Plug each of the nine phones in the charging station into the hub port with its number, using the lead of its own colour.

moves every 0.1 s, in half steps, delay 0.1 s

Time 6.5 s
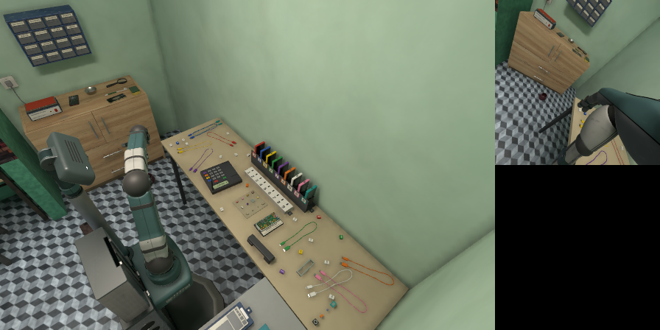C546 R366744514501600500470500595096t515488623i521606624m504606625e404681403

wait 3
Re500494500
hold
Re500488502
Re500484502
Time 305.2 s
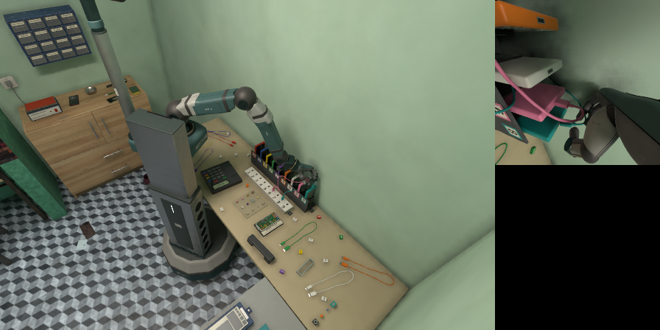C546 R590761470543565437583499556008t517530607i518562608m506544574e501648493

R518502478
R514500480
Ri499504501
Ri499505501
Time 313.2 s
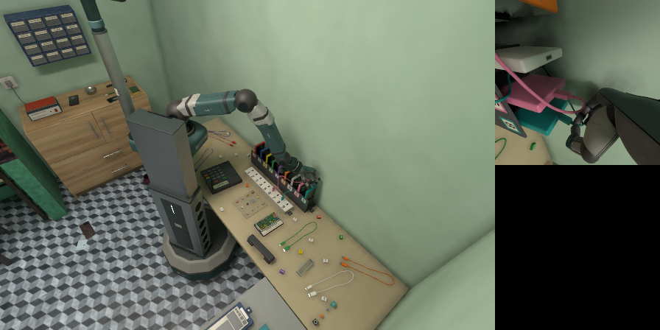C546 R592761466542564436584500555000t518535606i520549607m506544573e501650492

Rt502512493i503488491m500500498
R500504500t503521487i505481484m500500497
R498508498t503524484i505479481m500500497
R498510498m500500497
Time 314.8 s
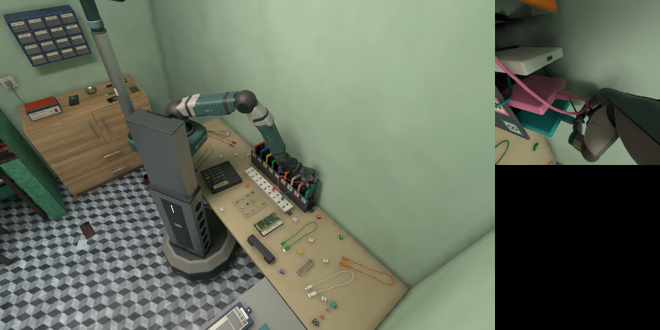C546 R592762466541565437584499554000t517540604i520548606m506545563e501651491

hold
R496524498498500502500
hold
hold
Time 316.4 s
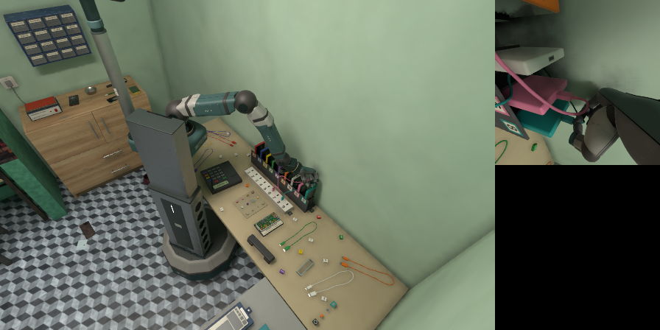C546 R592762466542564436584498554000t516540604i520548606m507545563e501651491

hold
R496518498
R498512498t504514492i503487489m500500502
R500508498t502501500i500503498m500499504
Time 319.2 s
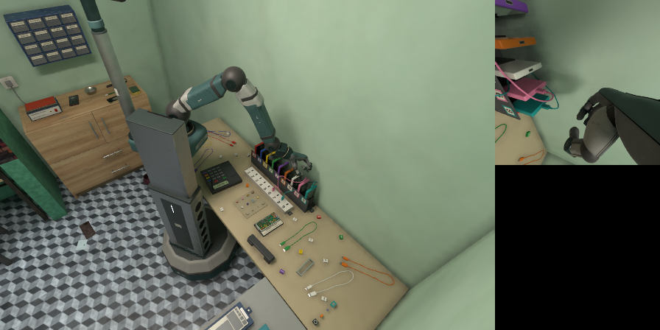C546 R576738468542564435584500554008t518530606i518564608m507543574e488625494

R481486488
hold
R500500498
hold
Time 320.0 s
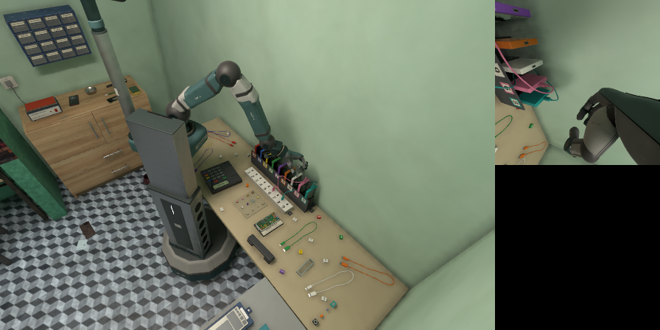C546 R570734464540564434586500552008t518530606i518564608m507543574e484621492

R497500494 B467501476
R498500496 B459501469
B452502464
B445502460
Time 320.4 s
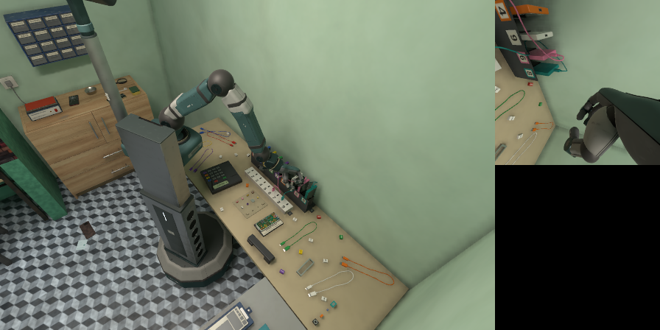C546 R560734437534564431590500545008t518530606i518564608m507543574e478621475

R500498498502500500500 B440502456
R500498498 B435503453
R498500498500500500500 B433503450
B432503451
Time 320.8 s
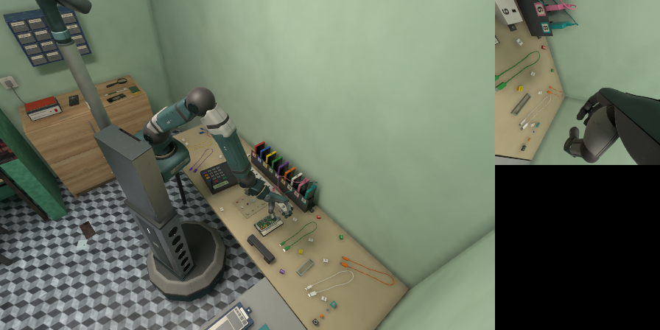C546 R535734387523564427596500529008t518530606i518564608m507543574e458621435

B432503451
B433503451
B437503454
B442503458
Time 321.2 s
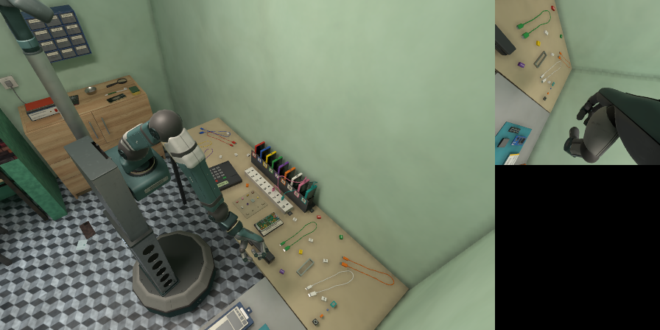C546 R508734349513564424599500517008t518530606i518564608m507543574e441621411

B447502463
B454502468
B462501472
R502500502 B470501479
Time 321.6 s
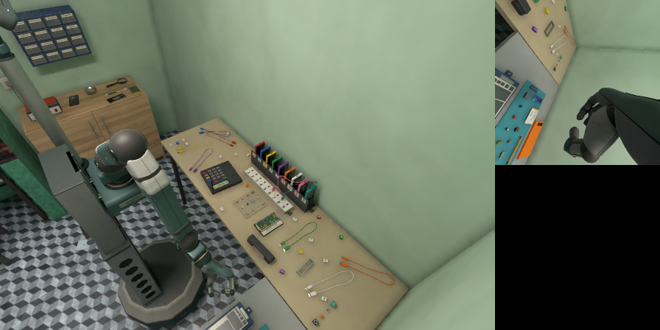C546 R478734318504564424600500504008t518530606i518564608m507543574e416621384

B479501486
R502500504 B489501492
B499501497
B509501498
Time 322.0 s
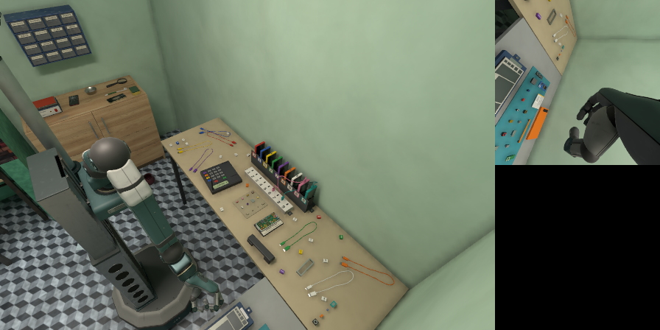C546 R471734311502564424600500502008t518530606i518564608m507543574e411621379

B518501497
B527500494
B535500491
B543500491
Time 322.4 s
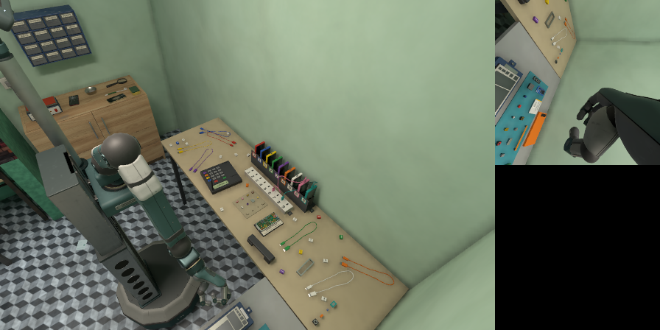C546 R478734316502564423600500502008t518530606i518564608m507543574e416621383

B549500492
B555500491
B561499490
B565499490
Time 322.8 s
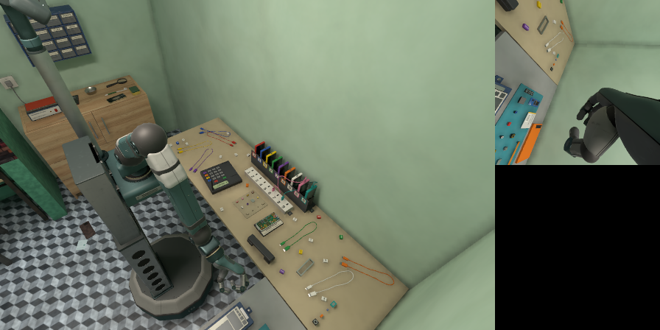C546 R494734327500564423600500500008t518530606i518564608m507543574e433621394

B568499491
B569499492
B569499491
B568499492
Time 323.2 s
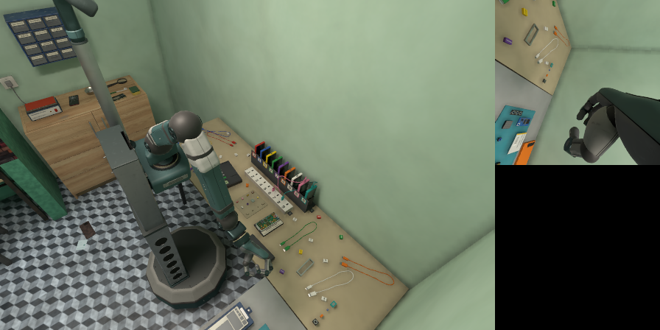C546 R516734341498564423600500497008t518530606i518564608m507543574e456621410

B566499493
B563499494
B559499495
B553500495
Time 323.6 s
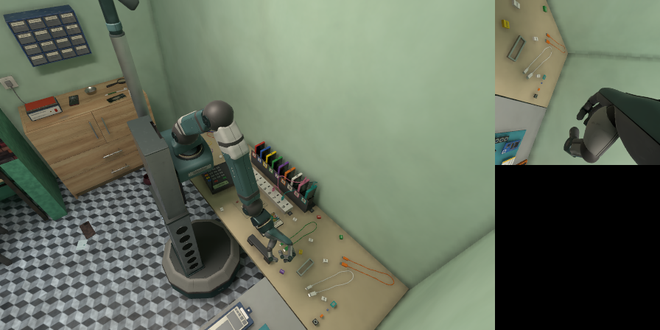C546 R540734356496564423600500495008t518530606i518564608m507543574e484621428

B546500496
B539500495
B532500496
B523500497
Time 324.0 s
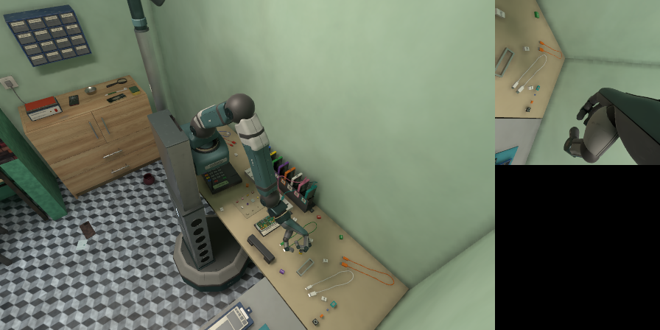C546 R552734363495564423600500494008t518530606i518564608m507543574e496621435

B514500498
hold
hold
hold
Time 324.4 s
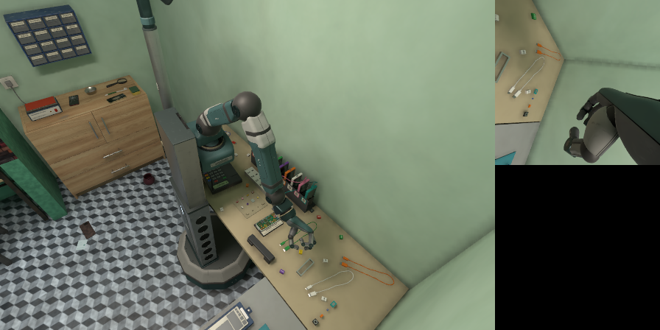C546 R556734365495564424600500493008t518530606i518564608m507543574e502621438

hold
R502502500502502500500t500499500i500502500 B500500500
R502516496509508493500t500498500
R503536492517514486500
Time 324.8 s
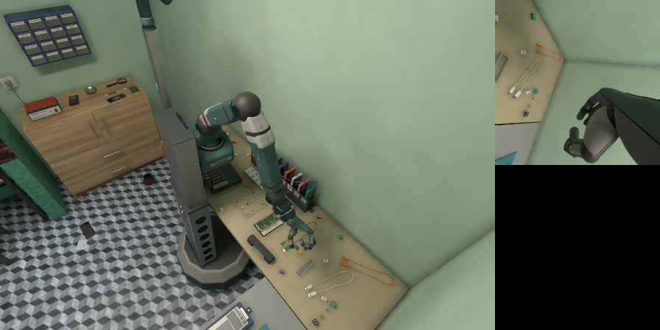C546 R556735365494565425600499492009t518530606i518565608m507543574e501621438

R509554487526522479500
R512568485535530474500
R512574483539534472500
R512578483539536472500
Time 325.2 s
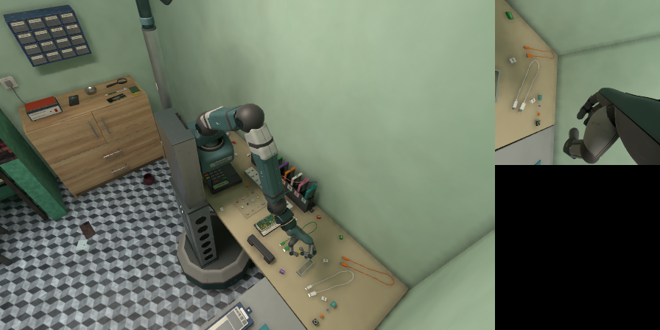C546 R558748363494581442595487471011t518528606i518566608m507544574e504629433

R512578483537536470500
R514578484537538470500
R514578484537540472500
R512578485535540472500
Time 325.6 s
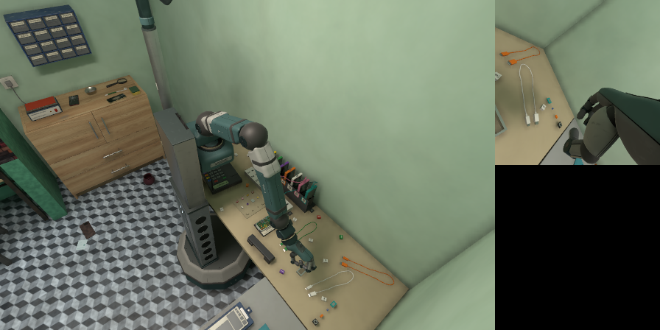C546 R561766360501595469578480441011t518528606i518566608m507544574e508643425

R512578483535540472500
R512578483533542472500
R512578485533542472500
R510576485532542475500
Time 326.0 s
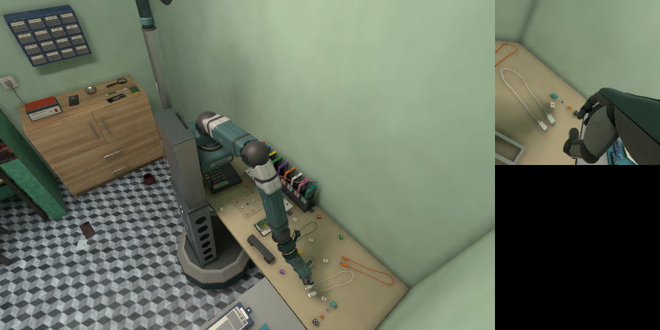C546 R565786357517598495548487413011t518528606i518566608m507544574e511663419

R509566487528536479500
R507554489522530482500
R505538491515522486500
R503524494509514491500
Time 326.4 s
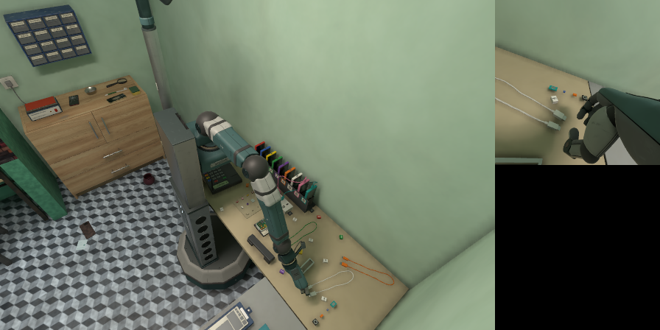C546 R567797355530595506527498404011t518528606i518566608m507544574e511675418

R502512496506508495500
R500506498502504498500
R500502500
hold
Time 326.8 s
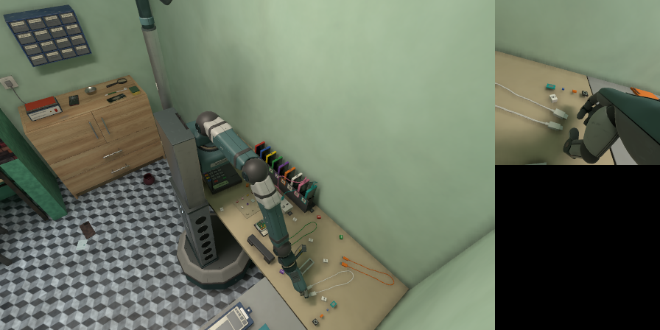C546 R567800354533594507521500402011t518528606i518566608m507544574e511679418

R500500500500500500500
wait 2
R515508506497490506500
R531516511495478515500
R542522514494470519500
R542524514492470519500
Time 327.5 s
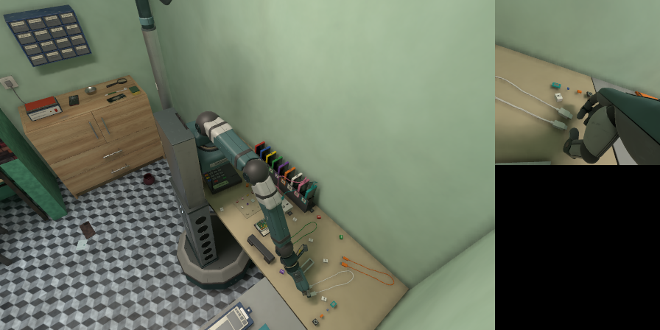C546 R570802355528596508529500404011t518528606i518566608m507544574e512682419

R532522513495476513500
R519520510497486508500
R507520507
R498516504
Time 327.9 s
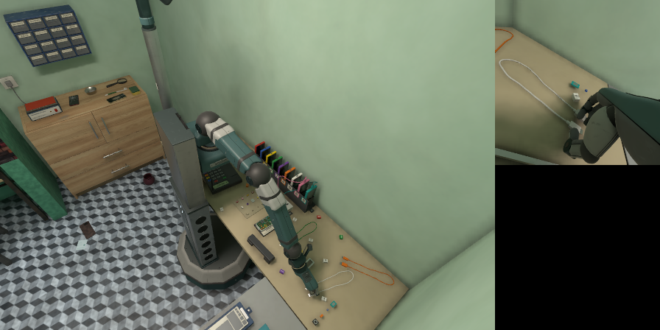C546 R577807358515598508546500411011t518528606i518566608m507544574e514691422

R493510507
R487504513
R485506514
R485508512
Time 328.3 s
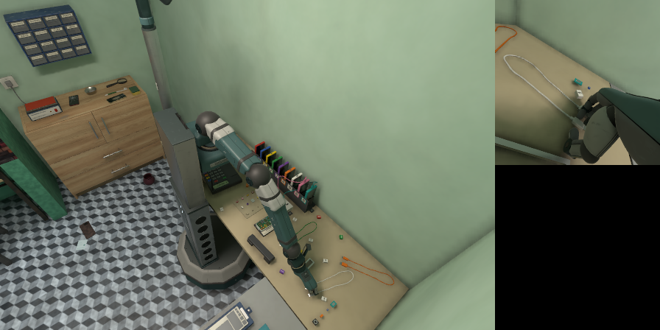C546 R576809359516598508546500411011t518528606i518566607m507544574e514690422

R489506509
Ri499499501
R498506502
Rt499499500
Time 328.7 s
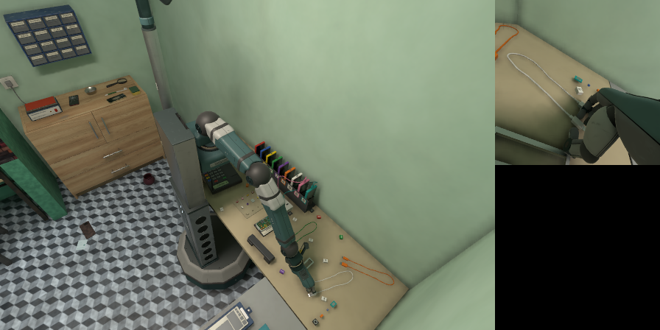C546 R574809361515598508546500411011t518529606i517566608m507544574e514689422

hold
Ri500500499
Rt500504500i501494499
R498510502
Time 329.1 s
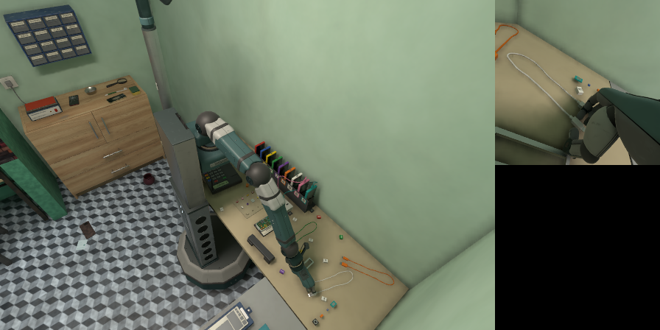C546 R574809361515598508546501411011t518529606i517565608m507544574e514689422

R498514502
Rt500502500i501495500
R498506500
Rt499502501i500496501
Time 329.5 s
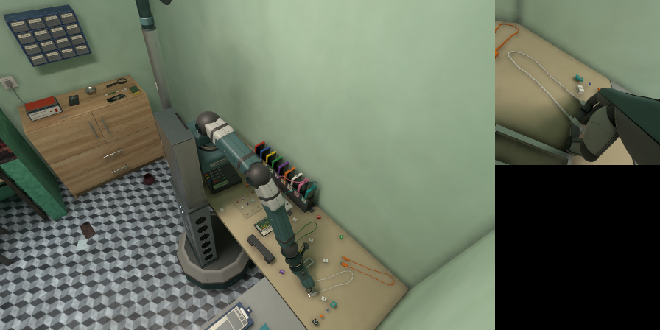C546 R574810361515598508546500411004t518532606i518559607m507544574e514690422

Rt500501499i500498499
Rt500508496i501493495m500500497
Rt502514492i503487491
Rt502515492i503486491m500500497
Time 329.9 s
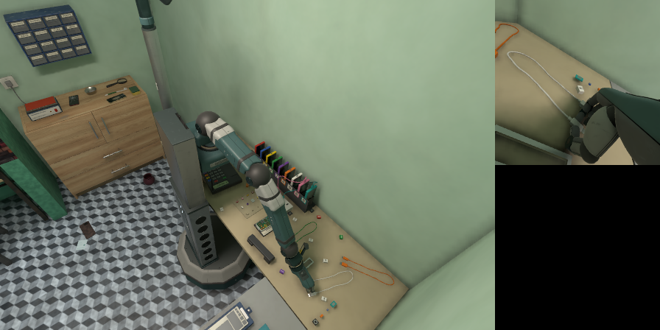C546 R574811361515598508546500411002t518533605i519557607m507544573e514690422

Rt501516492i503484491m500500497
Rm500500497
Rt501516491m500500497
Rm500500497
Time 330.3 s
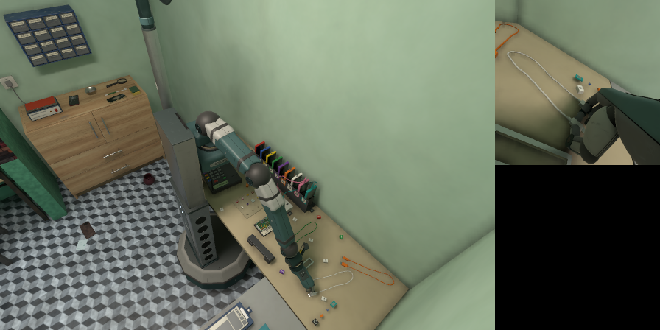C546 R574810361516598508546500411001t518534606i519557607m507544569e514690422

R500498502
R500488502m500500497
R500480500t501515492i502485490m500500497
R500476500t501511495i501488493m500500497
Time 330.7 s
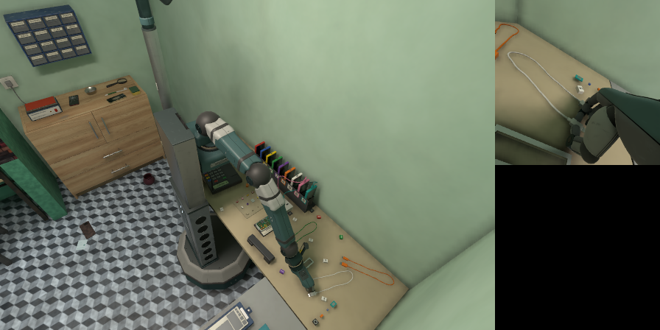C546 R574810361515598508546500411001t518534606i519557608m507544566e514689422

Rt501506497i500492495m500501497
R502494500i498493495
R500500500m500501499
hold
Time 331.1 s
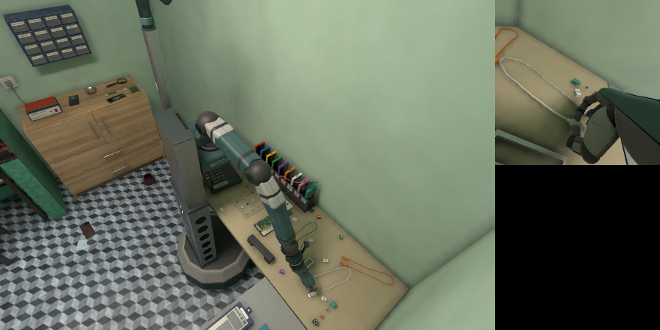C546 R574807361515598508545500411001t517534606i520557608m507545562e515685422

hold
hold
R502492500
R504482502
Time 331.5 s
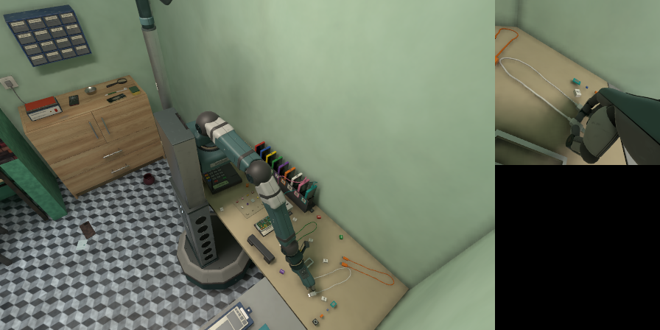C546 R574806361515598508545500411002t518534606i518557608m507545562e514685422

R506474501500498500500
R512468501
R517456504500498500500
R523440506500496500500
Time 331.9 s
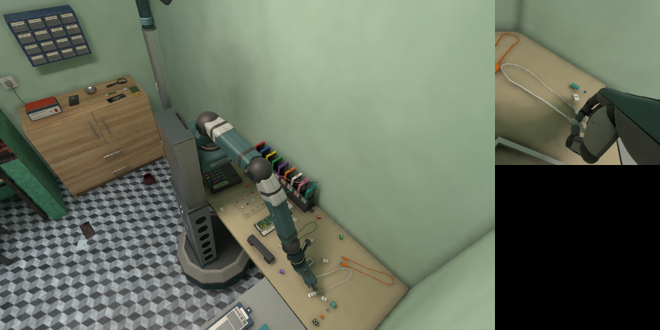C546 R575801361515598508546500411002t518534606i518557608m507545562e515681422

R531428507500494500500
R537420510500494500500
R543412512502494500500
R545406511502494502500
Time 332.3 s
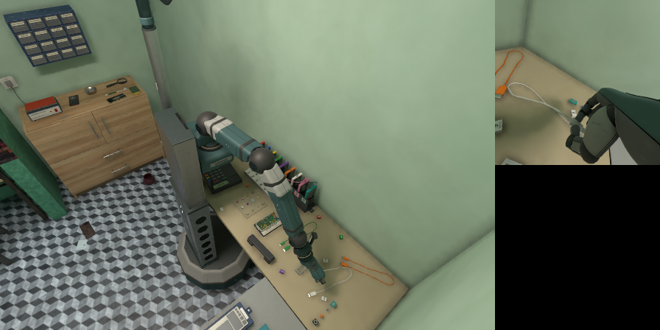C546 R581786362515598508549499413002t518534606i518557608m507545562e517669424

R543398512500494500500
R541394512500494500500
R539392510500494500500
R533392507
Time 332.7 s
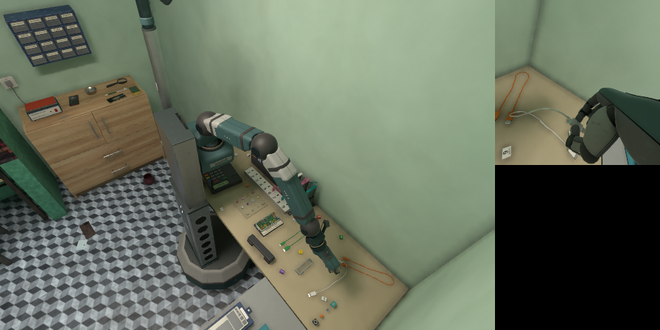C546 R591764365515598509553500415002t518534606i518557608m507545562e518654429

R523390504
R514390501500498502500
R506392497
R502392496500500500500
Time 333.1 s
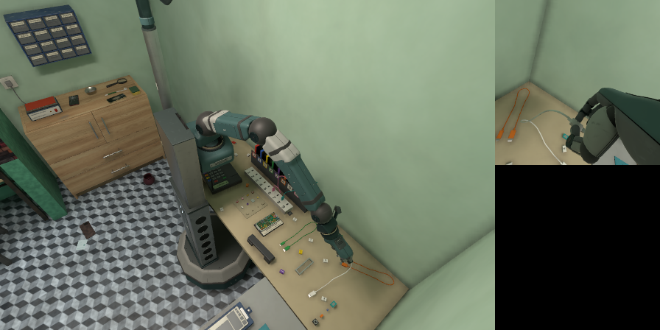C546 R596741365514598510555500417002t518534606i518557608m507545562e516641433

R495394492500502500500
R489396493
R487398495500502500500
R488402499
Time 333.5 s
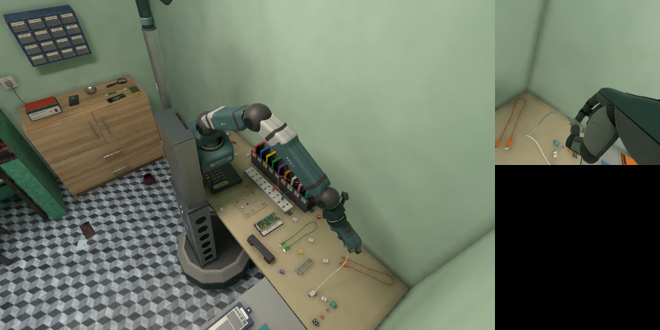C546 R595717364514599509555500416002t518534606i518557608m507545562e511630437

R491408509
R494416519
R499424530502498500500
R502430540500496502500
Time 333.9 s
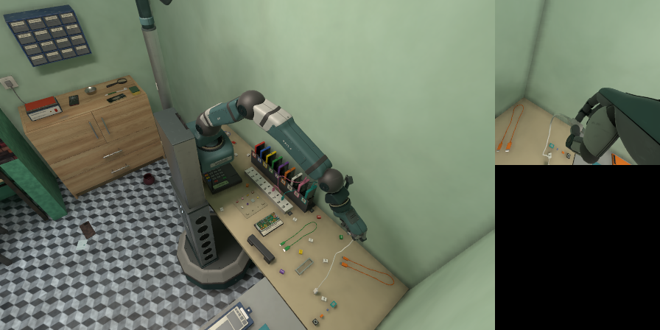C546 R593697366515598509554500416002t518534606i518557608m507545562e506621442

R508442553500492502500
R515456565500490500500
R520470574500488500500
R520480576500488500500
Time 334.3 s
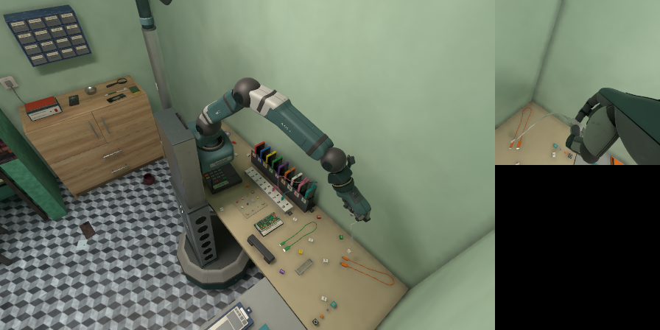C546 R594684377514598510559500419002t518534606i518557608m507545562e502613449

R522490578502488500500
R524500580502488500500
R524508576500488500500
R523510570500488500500
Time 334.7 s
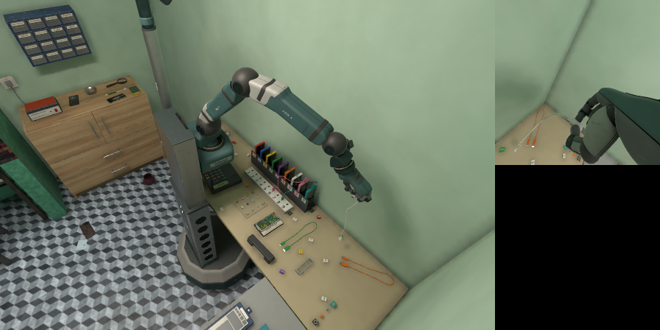C546 R599682393513598512566500425002t518534606i518557608m507545562e501609457

R521512562500488500500
R518514554500490500500
R517512544502492500500
R514512539502494500500
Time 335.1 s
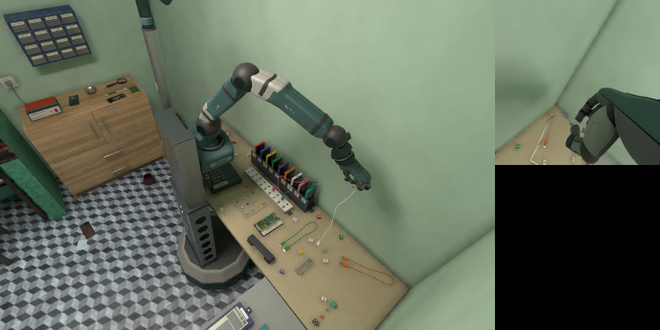C546 R604685408512599512572500431002t518534606i518557608m507545562e502607462

R509510529502496500500
R506506519500496500500
R505504514
R503504512500498500500
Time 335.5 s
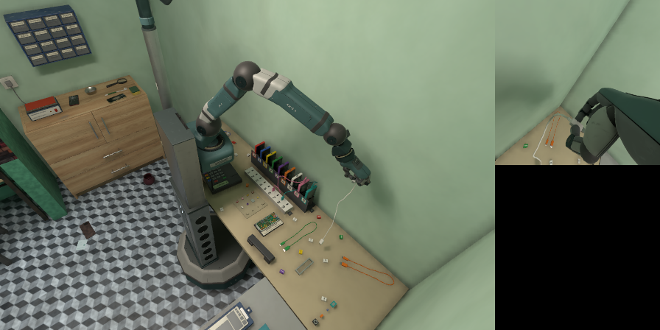C546 R605687413512598513574500433002t518534606i518557608m507545562e502607463

hold
hold
hold
hold
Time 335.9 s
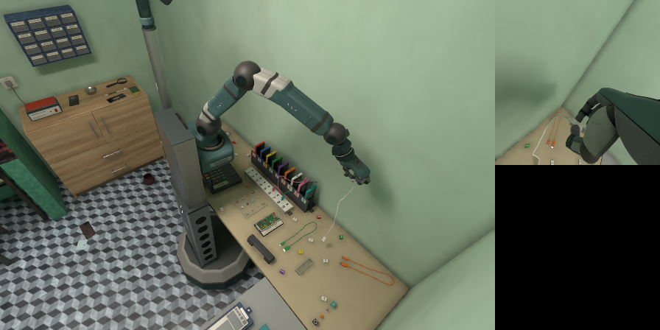C546 R606687414511599513575500434002t518534606i518557608m507545562e502607464

hold
hold
hold
hold
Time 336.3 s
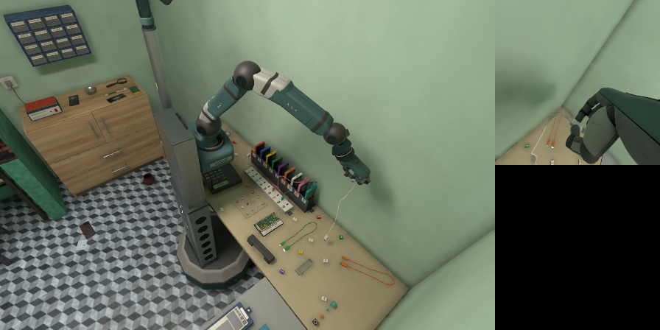C546 R606687414511598513575500434002t518534606i518557608m507545562e502607464

hold
hold
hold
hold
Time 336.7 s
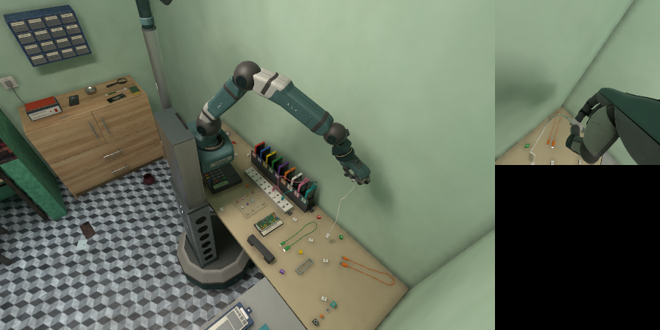C546 R606687414511598513575500434002t518534606i518557608m507545562e502607464

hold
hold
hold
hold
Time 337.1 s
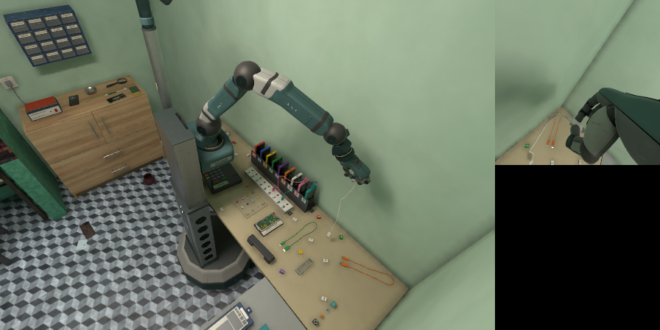C546 R606687414511598513575500434002t518534606i518557608m507545562e502607464

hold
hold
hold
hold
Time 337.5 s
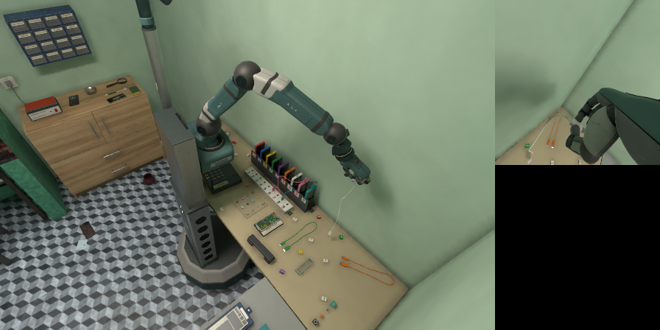C546 R606687414511598513575500434002t518534606i518557608m507545562e502607464

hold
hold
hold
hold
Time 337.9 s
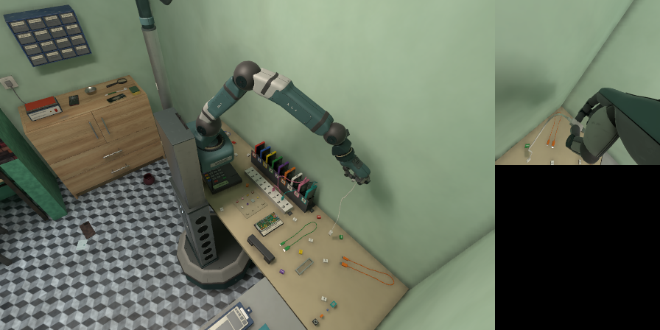C546 R606687414511598513575500434002t518534606i518557608m507545562e502607464

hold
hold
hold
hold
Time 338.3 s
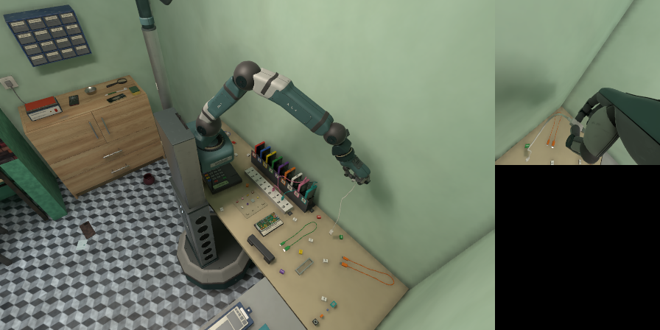C546 R606687414511598513575500434002t518534606i518557608m507545562e502607464

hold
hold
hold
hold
